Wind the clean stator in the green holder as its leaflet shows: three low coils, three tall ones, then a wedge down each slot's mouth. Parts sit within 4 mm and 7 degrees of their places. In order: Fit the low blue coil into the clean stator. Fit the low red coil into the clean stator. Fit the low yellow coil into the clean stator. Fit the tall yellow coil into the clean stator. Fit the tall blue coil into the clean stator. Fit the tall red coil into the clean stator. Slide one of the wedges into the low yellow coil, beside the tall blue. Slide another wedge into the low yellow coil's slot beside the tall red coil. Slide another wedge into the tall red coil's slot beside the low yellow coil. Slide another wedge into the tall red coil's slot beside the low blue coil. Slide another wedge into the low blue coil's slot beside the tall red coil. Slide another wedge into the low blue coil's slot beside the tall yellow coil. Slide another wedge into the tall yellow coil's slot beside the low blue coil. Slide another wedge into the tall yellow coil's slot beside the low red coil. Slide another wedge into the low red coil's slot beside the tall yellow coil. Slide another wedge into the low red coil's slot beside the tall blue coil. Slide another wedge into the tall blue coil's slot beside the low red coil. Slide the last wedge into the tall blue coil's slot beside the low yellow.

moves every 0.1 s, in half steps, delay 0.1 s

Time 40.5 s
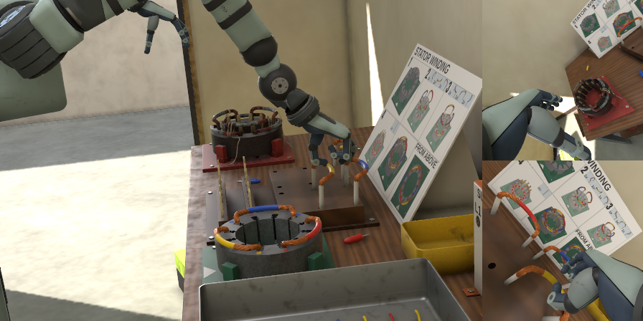C518 R533613588499600501600501506012t514522590i515556592m505537562r491534555e475506568 L448567698500600500407500463080t513510603i518411604m503411605r489410602e392467655

R496510500
hold
hold
hold
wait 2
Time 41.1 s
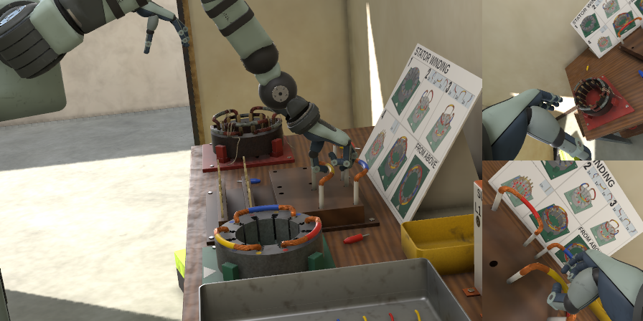C518 R534617588499600501600501506012t514522590i515556592m505537562r491534555e476509568 L447567698500600500407500463080t513510603i518411604m503411605r489410602e392467655

R498498498
hold
R498498498
hold
hold
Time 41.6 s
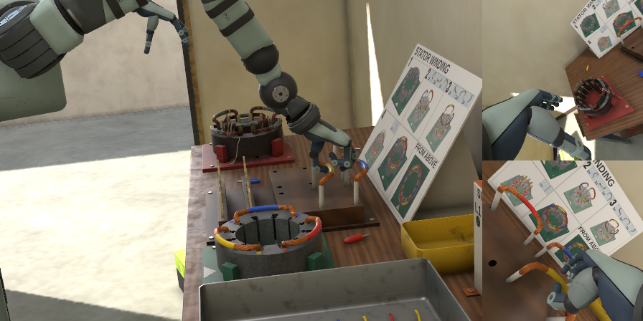C518 R534617587499600501600501506012t514522590i515556592m505537562r491534555e476509568 L447567698500600500407500463080t513510603i518411604m503411605r489410602e392467655

R496498500t501501500i500498500
R494498501500500498500t500505500i500495500
hold
Rt500504500i500495500
Ri501495500
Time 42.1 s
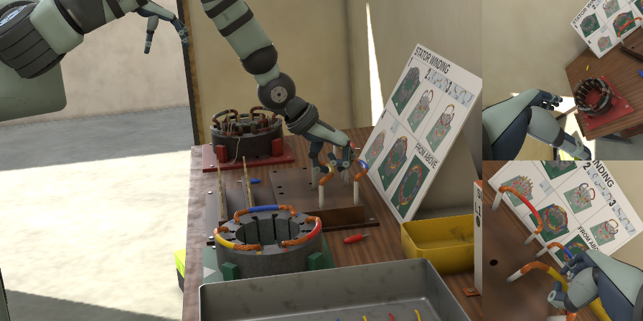C518 R533617587500600501600500506008t514525590i515554592m505537562r491534555e476508568 L447567698500600500407500463080t513510603i518411604m503411605r489410602e392467655

R498498500i501495500
Rt500497500i501495500
Ri500495500
Rt500497500i500495499
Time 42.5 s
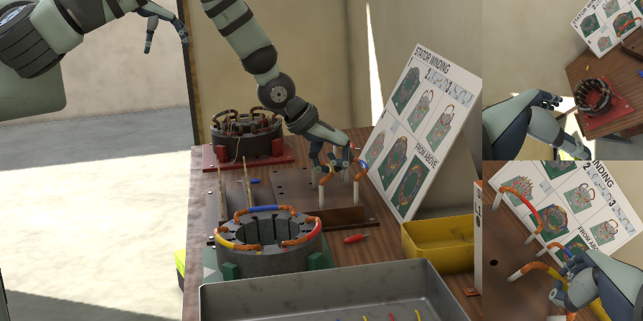C518 R533617587500600501600500506003t514527591i516548592m505537562r491534555e476508568 L447567698500600500407500463080t513510603i518411604m503411605r489410602e392467655

Rt501507497i501495496r500500499
Rt501514494i502491492m500500497r500500498
Rt502518491i503487490
Rt502515492r500500498
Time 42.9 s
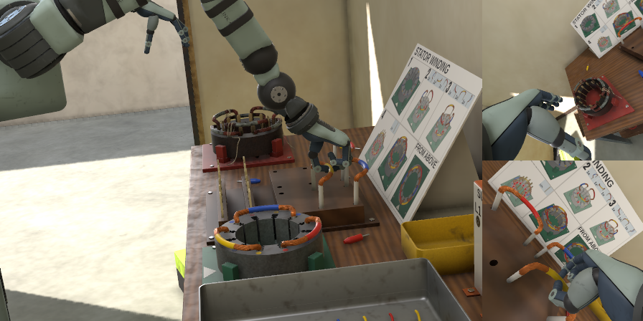C518 R533617587500600501600500506001t515527590i516544590m505537561r491534554e476508568 L447567698500600500407500463080t513510603i518411604m503411605r489410602e392467655

R498494500t502516492i503486491m500500497r500500498
R498482500i503486491r500500498
R498466500m500500497r500500498
R498450500i503486490r500500498
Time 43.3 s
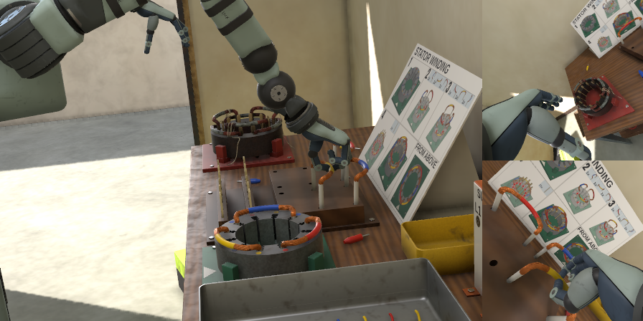C518 R533616587500600501600500505000t515528590i516544591m505537557r491534552e475507568 L447567698500600500407500463080t513510603i518411604m503411605r489410602e392467655

R498438500m500500498r500500498
R498420500
R496406498500498500500m500500498r500501498
R490410483500494500500
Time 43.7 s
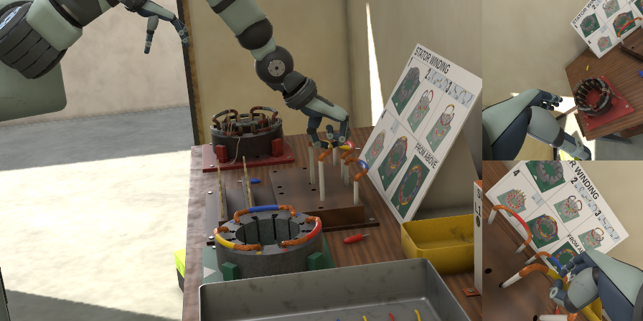C518 R533602587500600502600500505000t515529590i516544591m505537555r491534550e470498566 L447567698500600500407500463080t513510603i518411604m503411605r489410602e392467655

R481424461498486500500e461452445
R469446428498474500500m500501499r500501499e460462414
R456468400498464500500
R449486389500460500500
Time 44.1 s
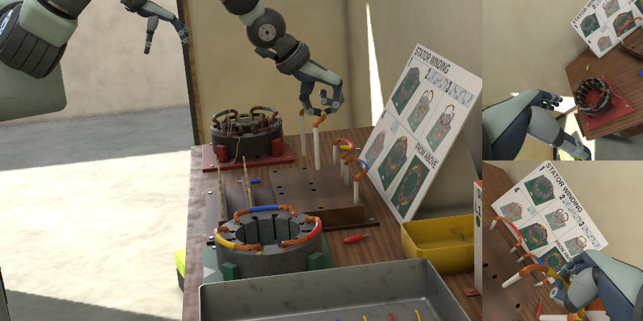C518 R529586578500600500599500517000t515529590i516544591m505537553r491535548e461486553 L447567698500600500407500463080t513510603i518411604m503411605r489410602e392467655

R447496389500458500500
R452506401498460498500
R460514418498466498500
R474522450498480500500
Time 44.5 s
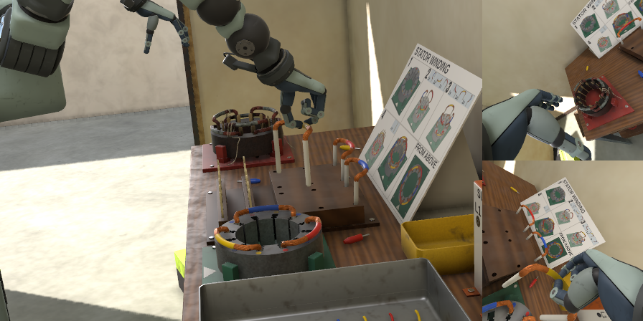C518 R520585557501600500591499542000t515529590i516544591m505538553r491536547e451485530 L447567697500600500407500463080t513510603i518411604m503411605r489410602e392467655

R489526478498492500500
R497518496
R498508500
R496502500
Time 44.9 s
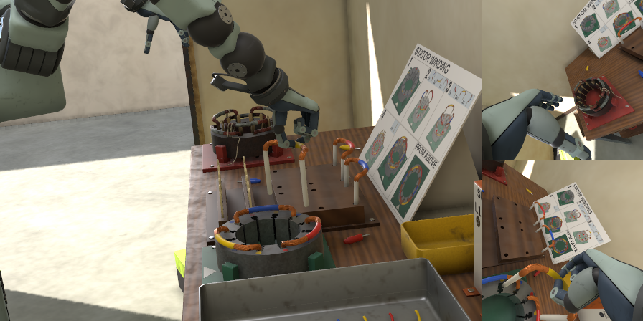C518 R515590548502600500584499554000t515529590i516544591m505538553r491536547e450489524 L447567698500600500407500463080t513510603i518411604m503411605r489410602e393467655

R496498500500500500500
hold
hold
hold
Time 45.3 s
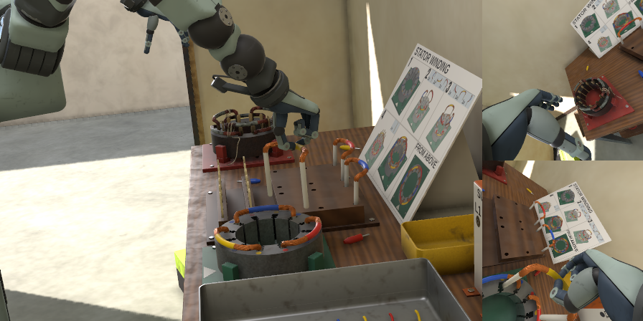C518 R515591547502600500584499554000t515529590i516544591m505538553r491536547e450489524 L447567698500600500407500463080t513510603i518411604m503411605r489410602e392467655

hold
hold
R496496503
hold
hold
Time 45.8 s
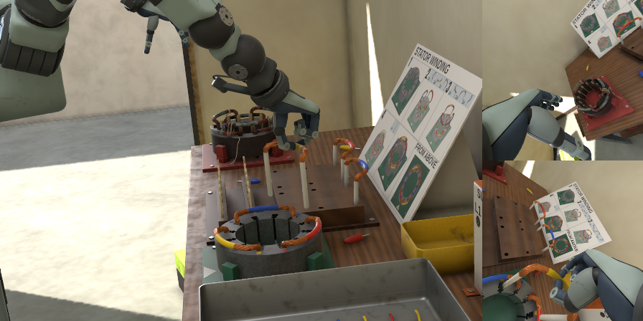C518 R515591547501600500584499554000t515529590i516544591m505538553r491536547e450489524 L447567698500600500407500463080t513510603i518411604m503411605r489410602e393467655

hold
R500508500502502500500
R504520500504504502500
R504534500504504502500
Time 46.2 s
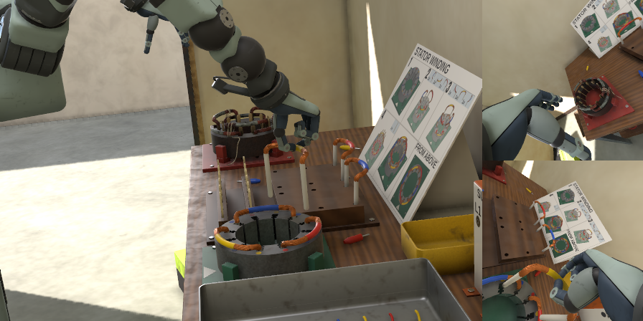C518 R515593548501600501585499553000t515529590i516544591m505538553r491536547e451490524 L447567698500600500407500463080t513510603i518411604m503411605r489410602e393467655

R500542500502504500500
R498538500
R498528502
R496530501
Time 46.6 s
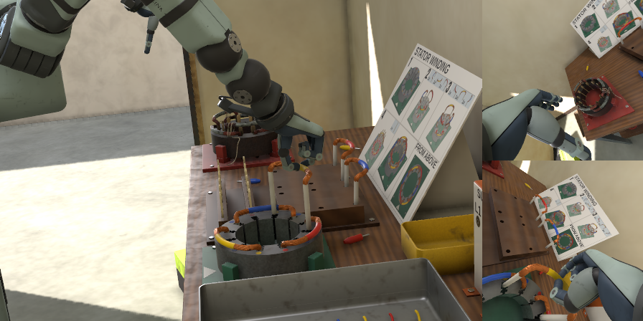C518 R516601548500600502586499551000t515529590i516544591m505538553r491536547e456496522 L448567698500600500407500463080t513510603i518411604m503411605r489410602e393467655

R496538501
R496548501
R498550502
R498540502
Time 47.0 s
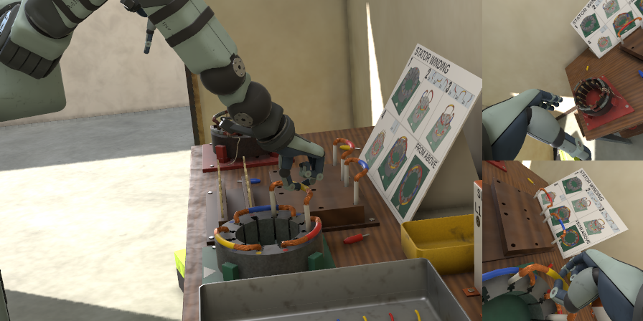C518 R516611548500600502586499551000t515529590i516544591m505538553r491536547e460503521 L447567698500600500407500463080t513510603i518411604m503411605r489410602e392467655

R496526501
R496512501
hold
hold
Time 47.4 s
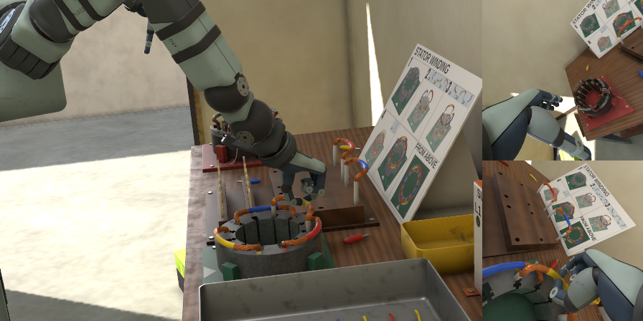C518 R516616548500600502586499551000t515529590i516544591m505538553r491536547e463508521 L447567698500600500407500463080t513510603i518411604m503411605r489410602e392467655

hold
Rt501512493i502489493
R498496502t501504498i501496498
Rt500499500i500501500
hold
R496496501t500499500
R498492502t500499500i500501500
